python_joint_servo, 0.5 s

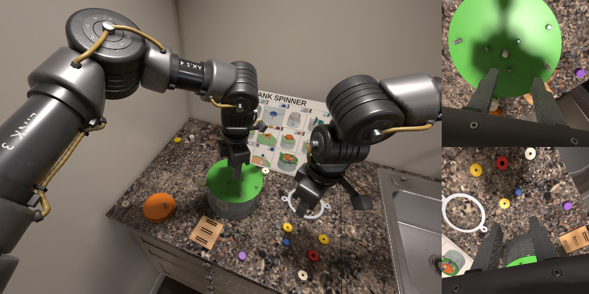R joints 109 23 -109 124 -71 9 137, 430 -160 211, 0 0 -100, -79 61 0, 35. L joints 106 -1 -118 82 -64 20 -73, 549 26 183, 0 0 -100, -92 -39 0, 44. Torso joints 883. Base. Camera 133 11 673, 72 9 -69, 13 -99 0
right.servo_j([1.908, 0.408, -1.905, 2.166, -1.241, 0.151, 2.387])
right.gripper.move(0.035)
left.servo_j([1.852, -0.020, -2.055, 1.434, -1.119, 0.344, -1.282])
left.gripper.move(0.044)
torso.move(0.883)
base.move(0.000, 0.000, 0.000)

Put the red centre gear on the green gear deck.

right.servo_j([1.908, 0.410, -1.905, 2.173, -1.241, 0.145, 2.397])
left.servo_j([1.854, -0.020, -2.053, 1.437, -1.120, 0.343, -1.279])
base.move(0.000, 0.000, -0.285)
